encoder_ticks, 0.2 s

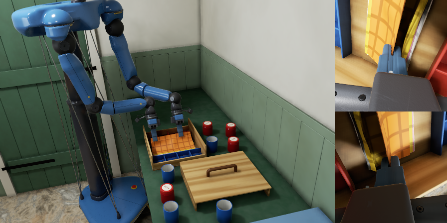R joints -45 7 79 -25 -90 9, 416 -8 70, 26 -34 -91, 55 -72 42, 2. L joints -7 9 77 18 -70 -139, 543 90 71, 25 -33 -91, -55 72 -41, 2. Torso joints 819. Base. Camera 1177 -1254 955, -42 80 -44, 90 43 -8
1530,2130,2952,1765,1019,2146,2,1965,2153,2927,2256,1256,466,2,819,0,0,2048

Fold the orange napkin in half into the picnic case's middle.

1521,2130,2960,1766,1009,2152,40,1971,2143,2944,2257,1248,462,39,819,0,0,2048
